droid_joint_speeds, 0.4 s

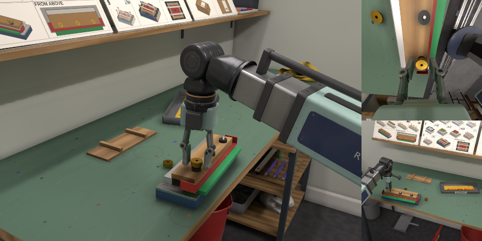R joints 9 105 40 40 0 -104 -109, 566 -85 94, 0 0 -100, -98 -17 0, 37. Torso joints 495. Base. Camera 235 565 469, 47 -81 -36, -86 -51 3

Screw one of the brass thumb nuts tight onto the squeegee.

[0.00, 0.00, 0.000, 0.000, -0.01, 0.00, 1.63, 0.78, 0.000, 0.000, 0.000, 0.000]
